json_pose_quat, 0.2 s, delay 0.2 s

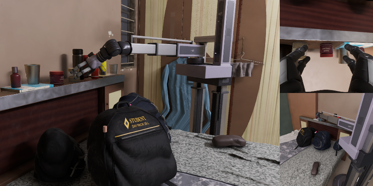R 1027 136 459, 59 -55 -59, 68 73 0, 98, tips 18 -57 147, 18 57 146, -18 56 147, -18 -57 147. Camera 1339 1399 583, -48 -86 -18, -88 48 2
{"arm": {"position": [1.027, 0.136, 0.459], "rotation": [0.424, 0.324, 0.829, -0.167], "gripper": 0.098, "thumb": [0.018, -0.057, 0.147], "index": [0.018, 0.057, 0.146], "middle": [-0.018, 0.056, 0.147], "ring": [-0.018, -0.057, 0.147]}}

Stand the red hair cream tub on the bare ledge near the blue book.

{"done": true}
